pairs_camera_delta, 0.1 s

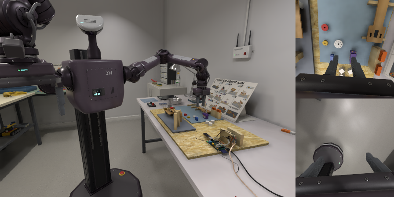R -271 41 340, 3 97 23, -73 18 -66, 110. L 377 44 1032, 2 97 23, 97 -7 21, 33. Base. Camera 410, -3 -97 -23

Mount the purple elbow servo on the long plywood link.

R: position x=-1 y=+0 z=+0 rotation rx=+0.0 ry=+0.0 rz=-0.1 | L: position x=+27 y=+9 z=-10 rotation rx=+0.0 ry=+0.3 rz=-0.5 | base forward=+0 left=+0 turn_left=+0.0
